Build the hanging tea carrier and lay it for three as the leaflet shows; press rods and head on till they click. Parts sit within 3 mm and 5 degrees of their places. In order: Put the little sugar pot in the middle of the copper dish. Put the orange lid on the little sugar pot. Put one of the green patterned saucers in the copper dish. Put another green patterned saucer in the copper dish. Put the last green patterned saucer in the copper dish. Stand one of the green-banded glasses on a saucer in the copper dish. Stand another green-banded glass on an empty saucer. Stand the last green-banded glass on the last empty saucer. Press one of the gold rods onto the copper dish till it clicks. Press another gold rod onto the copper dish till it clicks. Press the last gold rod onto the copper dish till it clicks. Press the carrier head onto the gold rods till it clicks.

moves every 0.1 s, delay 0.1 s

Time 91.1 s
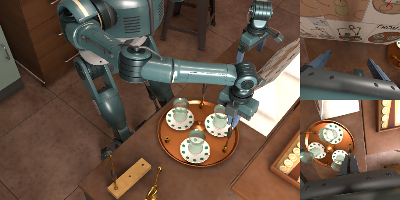C549 R560737430500600500577500436005e486675435 L590746516500600500424500435110e597692591

hold
hold
R500497500
R499487500
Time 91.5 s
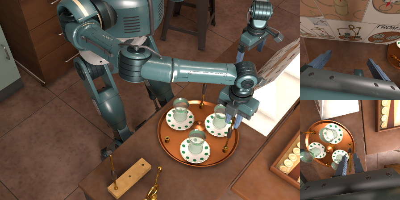C549 R560737430500600500577500436020e486675435 L590746516500600500424500435110e597692591

R500476500
R500466500
R498465500
R495474498
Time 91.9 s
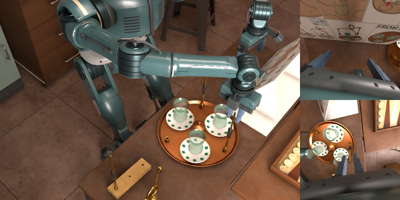C549 R560725430500600500577500436020e485669437 L590746516500600500424500435110e597692591

R487484495500500500506
R474491489
R461495483e461489477
R453497480
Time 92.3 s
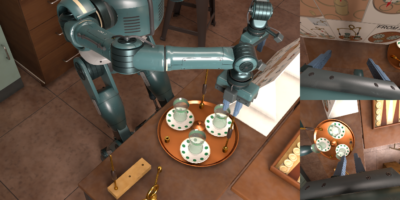C549 R554719428500600500577500436026e479666433 L590747516500600500424500435110e597692591

R450498479
R449498479
R449499478
R449500478
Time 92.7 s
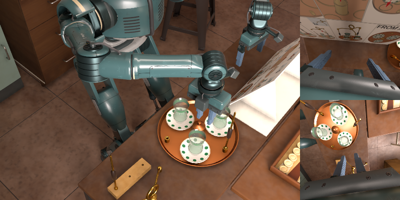C549 R533718419500600500577499436026e458663423 L590746516500600500424500435110e597692591

R449500479
R449499479e452501496
R449500479
R449500479
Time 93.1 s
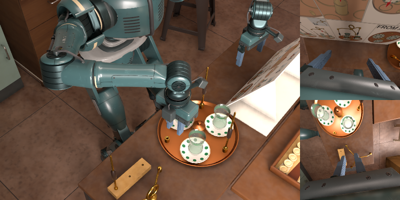C549 R511717410500600500577500436026e436664419 L590746516500600500424500435110e597692591

R449500479
R449499478
R450500479
R454501481
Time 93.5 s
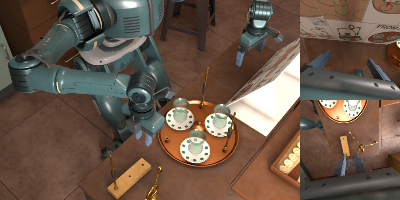C549 R489717401501600500577500436026e416669421 L590746516500600500424500435110e597692591

R461500484e472506509
R472499488
R481500492
R490500496
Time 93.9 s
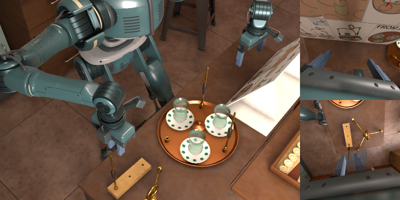C549 R472717394501600500577499437026e404672424 L590746516500600500424500435110e597692591

R495500498
hold
hold
hold
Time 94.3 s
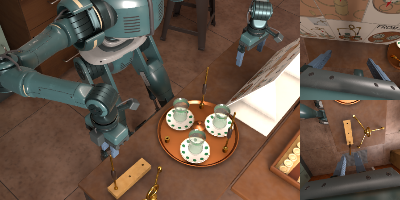C549 R469717393500600500577500436026e402673425 L590746516500600500424500435110e597692591

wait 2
R500509499500500500492
R500518499
R499527499
R499532499
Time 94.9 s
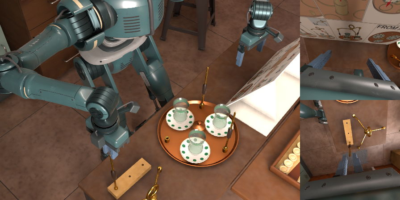C549 R469723393500600500577500436018e401675425 L590746516500600500424500435110e597692591

R499532500
R500527500
R500519500
R500512500
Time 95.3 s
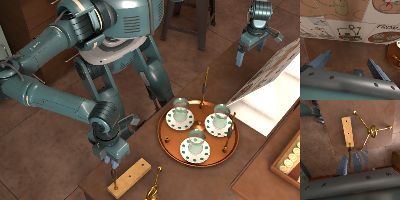C549 R468734392500600500577500436018e401678425 L590746516500600500424500435110e597692591

hold
hold
R500500500500500501482
hold
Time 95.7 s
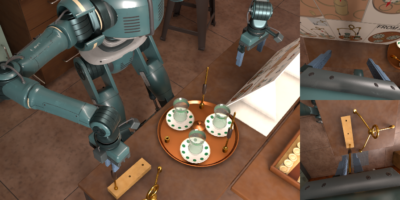C549 R468737392500600500577500436018e401679424 L590746516500600500424500435110e597692591

R500500500500500500500
hold
hold
hold
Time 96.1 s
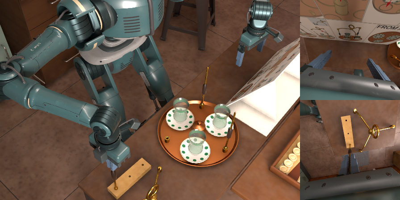C549 R468737392500600500577500436005e401679424 L590746516500600500424500435110e597692591

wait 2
R500490500
R501480501
R503479503
R506483507
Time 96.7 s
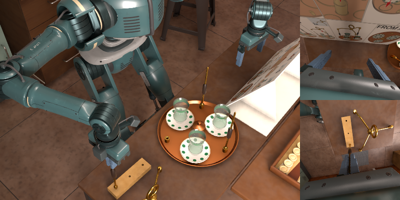C549 R468733393500600500577500436005e401678424 L590746516500600500424500435110e597692591

R515488517e508490498
R525492528
R532495536
R534498540
